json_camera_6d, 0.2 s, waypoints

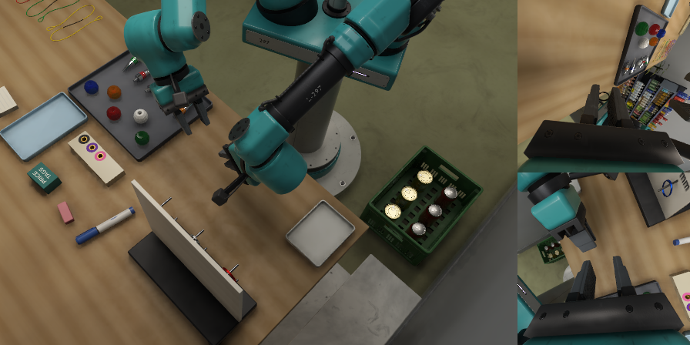R -131 -103 947, 32 77 55, -85 49 -19, 31. L -60 -36 1009, -52 -13 84, -45 -80 -40, 17. Camera 972, 4 -48 -88
{"right": {"position": [-0.131, -0.103, 0.947], "rotation": [0.413, 0.409, -0.814, -0.853, 0.487, -0.188], "gripper": 0.031}, "left": {"position": [-0.060, -0.036, 1.009], "rotation": [-0.728, 0.585, -0.357, -0.446, -0.800, -0.401], "gripper": 0.017}}

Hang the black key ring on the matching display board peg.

{"right": {"position": [-0.087, -0.075, 0.942], "rotation": [0.451, 0.317, -0.835, -0.815, 0.526, -0.241], "gripper": 0.031}, "left": {"position": [-0.040, -0.026, 0.989], "rotation": [-0.727, 0.586, -0.358, -0.357, -0.767, -0.532], "gripper": 0.000}}
